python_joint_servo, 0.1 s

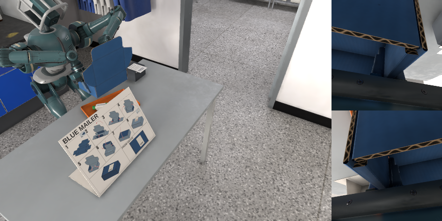R joints 125 31 -116 107 -91 67 -104, 516 -109 137, 48 0 -88, 1 100 0, 9. L joints 125 34 -115 108 -91 68 -107, 513 126 136, 46 0 -89, 0 100 0, 9. Torso joints 253. Base. Camera 1542 -740 964, -46 60 -66, 79 61 0
right.servo_j([2.183, 0.533, -2.016, 1.867, -1.595, 1.173, -1.819])
right.gripper.move(0.009)
left.servo_j([2.179, 0.587, -2.013, 1.878, -1.580, 1.186, -1.870])
left.gripper.move(0.009)
torso.move(0.253)
base.move(0.000, 0.000, 0.000)

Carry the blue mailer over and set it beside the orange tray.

right.servo_j([2.184, 0.530, -2.015, 1.866, -1.595, 1.175, -1.815])
right.gripper.move(0.008)
left.servo_j([2.179, 0.587, -2.014, 1.879, -1.581, 1.188, -1.867])
left.gripper.move(0.008)
base.move(0.005, -0.035, 0.000)
